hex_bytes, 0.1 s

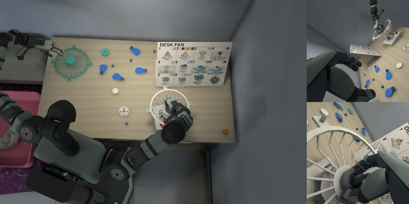R 162 1444 532, -2 100 2, -33 -2 94, 41, tips 12 12 104, 20 65 105, 6 65 105, -9 34 55. L -430 1267 747, 39 92 0, -92 39 2, 52, tips 12 -7 104, 20 -72 105, 5 -72 105, -8 -34 55. Base. Camera 1580, 5 93 37, 100 -5 0

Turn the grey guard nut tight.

7FD7FF8078037E4A93B098008008007FA7ED7FC8007ED7FC8008008008008008008008008005A0800800800800800800800800800800800800800800800
